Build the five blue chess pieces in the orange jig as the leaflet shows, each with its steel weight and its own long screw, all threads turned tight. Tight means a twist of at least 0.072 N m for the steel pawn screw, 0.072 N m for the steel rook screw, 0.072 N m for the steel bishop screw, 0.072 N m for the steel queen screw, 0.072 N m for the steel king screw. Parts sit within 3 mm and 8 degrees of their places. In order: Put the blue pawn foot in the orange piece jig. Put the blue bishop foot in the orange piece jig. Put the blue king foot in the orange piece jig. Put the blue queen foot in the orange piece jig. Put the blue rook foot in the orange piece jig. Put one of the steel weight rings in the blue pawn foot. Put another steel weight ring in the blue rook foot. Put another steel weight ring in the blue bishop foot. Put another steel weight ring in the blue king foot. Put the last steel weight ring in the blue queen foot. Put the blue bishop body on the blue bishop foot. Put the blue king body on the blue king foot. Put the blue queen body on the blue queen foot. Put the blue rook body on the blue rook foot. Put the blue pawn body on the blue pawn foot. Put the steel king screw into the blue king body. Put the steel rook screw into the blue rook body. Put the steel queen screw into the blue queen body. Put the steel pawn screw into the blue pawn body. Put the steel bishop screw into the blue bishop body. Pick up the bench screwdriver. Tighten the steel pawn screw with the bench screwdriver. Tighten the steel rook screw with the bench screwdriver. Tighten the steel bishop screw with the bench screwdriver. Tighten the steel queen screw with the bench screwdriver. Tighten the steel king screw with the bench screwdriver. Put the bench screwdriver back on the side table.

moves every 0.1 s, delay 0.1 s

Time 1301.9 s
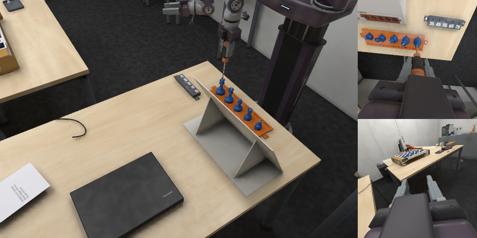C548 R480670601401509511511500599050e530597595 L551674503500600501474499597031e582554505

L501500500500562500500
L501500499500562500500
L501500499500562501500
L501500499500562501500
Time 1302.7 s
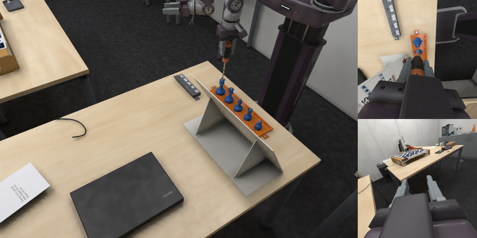C548 R480670601401509511511500599050e530597595 L551674503501600500600499502031e582554505

L502500499501561501500
L502499499501557501500
L502495499
L501491500500500500500
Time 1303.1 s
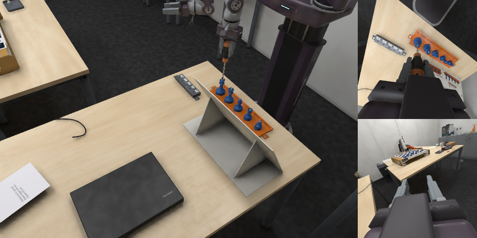C548 R480670601401509511511500599050e530597595 L551674503500600500570500428031e583554505

L501492500499470500500
L501496500499450500500
L501499500500441500500
L501499500500440500500
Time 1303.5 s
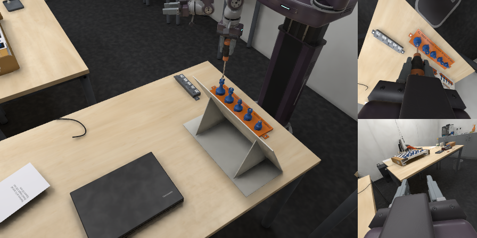C548 R480670601401509511511500599050e530597595 L551672503500600500595500469030e583552505

L501499500500440500500
L501499500500440500500
L501499500500440500500
L502499500499440500500
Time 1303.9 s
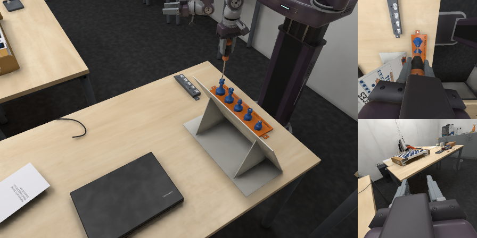C548 R480670601401509511511500599050e530597595 L550672503500600501584500554030e583552505

L501499500499439500500
L501499500500439500500
L501499500500440501500
L502499500500440501500
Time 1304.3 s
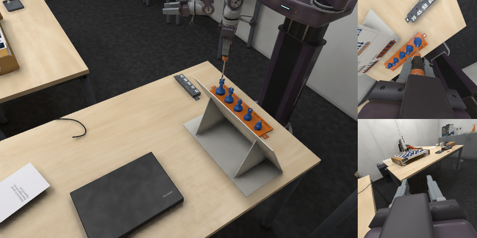C548 R480670601401509511511500599050e530597595 L550672503500600500513500599030e583552506

L502499500500439500500
L501499500500440500500
L500499500500439500500
L501499500499440500500
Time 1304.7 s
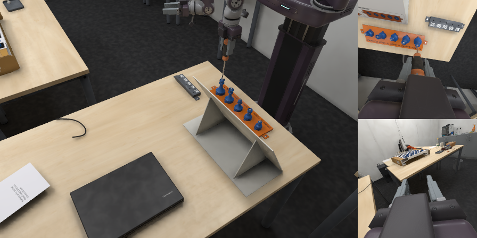C548 R480670601401509511511500599050e530597595 L550672503500600500432500573030e583553506

L502499500499439500500
L502499500500440501500
L501499500500439501500
L501499499499439500500
